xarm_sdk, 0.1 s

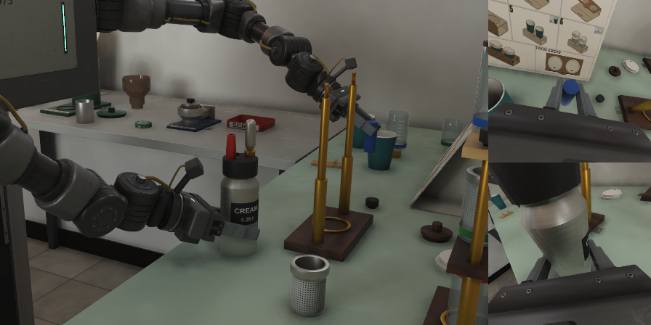R 582 24 46, 55 76 -34, 81 -59 0, 65. L 667 479 141, 84 -1 -54, -2 -100 -1, 26. Camera 1044 -827 454, -46 84 -29, 88 48 2
right.set_servo_cartesian([582.1, 24.3, 45.5, 179.7, -69.9, 54.2])
right.set_gripper_position(506)
left.set_servo_cartesian([667.4, 478.7, 141.0, -179.3, -57.6, -1.5])
left.set_gripper_position(199)

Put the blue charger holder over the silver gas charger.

right.set_servo_cartesian([582.2, 24.4, 45.3, 179.6, -69.8, 54.2])
right.set_gripper_position(429)
left.set_servo_cartesian([659.5, 426.7, 180.8, -180.6, -57.5, -7.9])
left.set_gripper_position(0)
